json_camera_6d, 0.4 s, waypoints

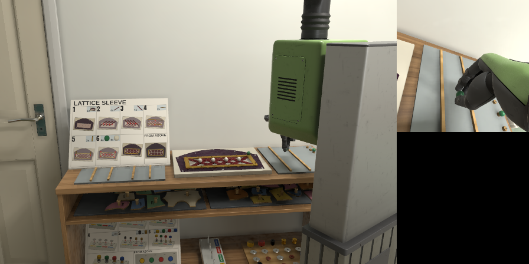R 378 67 1531, 3 94 34, 36 -33 87, 8, tips 15 33 125, 24 56 126, 7 57 126, -10 41 61. Base. Camera 548, 0 -96 -27
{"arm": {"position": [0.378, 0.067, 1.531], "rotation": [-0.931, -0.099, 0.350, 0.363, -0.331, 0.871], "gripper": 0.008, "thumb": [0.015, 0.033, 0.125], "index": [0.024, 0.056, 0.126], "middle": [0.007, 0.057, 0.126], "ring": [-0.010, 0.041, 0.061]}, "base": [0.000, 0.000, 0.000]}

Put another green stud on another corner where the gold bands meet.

{"arm": {"position": [0.304, 0.091, 1.437], "rotation": [-0.999, 0.021, -0.040, -0.045, -0.310, 0.950], "gripper": 0.000, "thumb": [0.015, 0.040, 0.123], "index": [0.023, 0.054, 0.125], "middle": [0.007, 0.053, 0.124], "ring": [-0.010, 0.041, 0.061]}, "base": [0.000, 0.000, 0.000]}
